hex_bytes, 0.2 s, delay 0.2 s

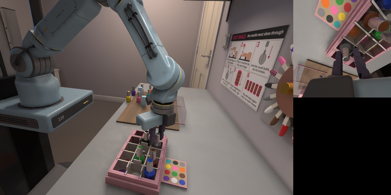R 56 270 376, 0 100 0, -82 0 -57, 23. Base. Camera 342, 2 36 93, 100 -6 0

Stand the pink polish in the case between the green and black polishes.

79E7C56E4800800800ACA800800800
